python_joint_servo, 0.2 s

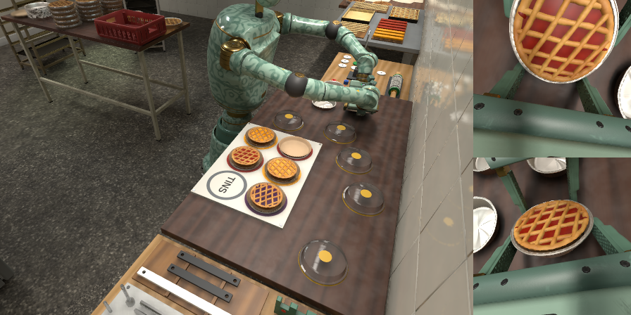R joints 95 15 -95 45 -67 81 -106, 639 -31 43, -11 71 -70, 99 17 1, 110. L joints 100 21 -102 68 -85 63 -57, 627 36 16, 9 -49 -87, -98 -18 0, 80. Torso joints 244. Base. Camera 667 -1345 790, -33 67 -66, 89 45 0
right.servo_j([1.666, 0.268, -1.653, 0.791, -1.177, 1.416, -1.847])
right.gripper.move(0.110)
left.servo_j([1.748, 0.362, -1.776, 1.192, -1.480, 1.100, -1.001])
left.gripper.move(0.080)
torso.move(0.244)
base.move(0.000, 0.000, 0.000)

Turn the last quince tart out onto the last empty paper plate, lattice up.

right.servo_j([1.665, 0.254, -1.650, 0.797, -1.178, 1.402, -1.827])
left.servo_j([1.748, 0.361, -1.775, 1.192, -1.480, 1.098, -0.999])
